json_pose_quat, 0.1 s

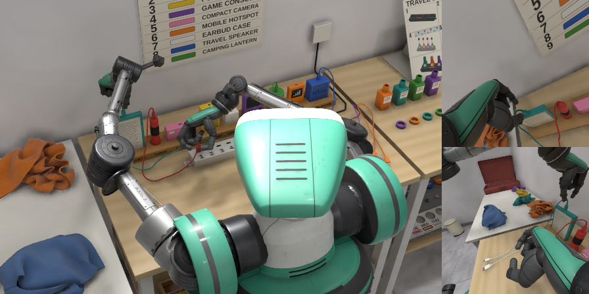R 504 37 174, -61 35 -71, 50 87 -1, 10, tips 18 29 106, 18 65 108, 6 43 74, -10 40 66, -22 39 60. L 748 168 220, 6 -2 -100, -99 -15 -6, 11, tips 15 -28 124, 15 -65 125, 6 -43 74, -10 -40 66, -21 -39 59. Base. Camera -658 485 1324, 67 -30 -67, -41 -91 1
{"right": {"position": [0.504, 0.037, 0.174], "rotation": [0.370, -0.240, -0.892, -0.096], "gripper": 0.010, "thumb": [0.018, 0.029, 0.106], "index": [0.018, 0.065, 0.108], "middle": [0.006, 0.043, 0.074], "ring": [-0.010, 0.040, 0.066], "little": [-0.022, 0.039, 0.060]}, "left": {"position": [0.748, 0.168, 0.220], "rotation": [0.013, -0.758, 0.651, -0.028], "gripper": 0.011, "thumb": [0.015, -0.028, 0.124], "index": [0.015, -0.065, 0.125], "middle": [0.006, -0.043, 0.074], "ring": [-0.010, -0.040, 0.066], "little": [-0.021, -0.039, 0.059]}, "base": [0.000, 0.000, 0.000]}

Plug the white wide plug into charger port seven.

{"right": {"position": [0.503, 0.037, 0.174], "gripper": 0.011, "thumb": [0.018, 0.028, 0.106], "middle": [0.006, 0.043, 0.073], "ring": [-0.010, 0.040, 0.065], "little": [-0.021, 0.039, 0.060]}, "left": {"position": [0.728, 0.169, 0.230], "rotation": [0.013, -0.757, 0.653, -0.028], "thumb": [0.014, -0.028, 0.124]}}
